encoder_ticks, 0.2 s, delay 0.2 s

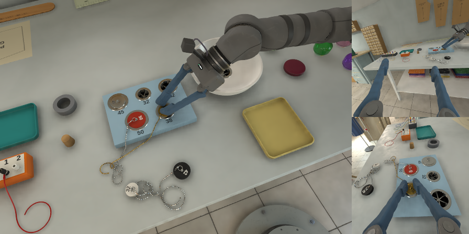R joints 27 49 -34 107 -133 53 -21, 617 -206 46, 62 53 -58, 64 -76 0, 16. L joints -27 53 17 120 135 -30 94, 489 322 147, 77 -64 -7, -61 -70 -35, 124. Camera 472 110 572, 18 -47 -86, -96 -28 -4
2351,2606,1665,3265,534,2651,1811,16,1738,2650,2237,3413,3585,1702,3115,124

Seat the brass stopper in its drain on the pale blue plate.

2343,2601,1662,3254,537,2637,1804,16,1740,2650,2236,3412,3585,1702,3116,124
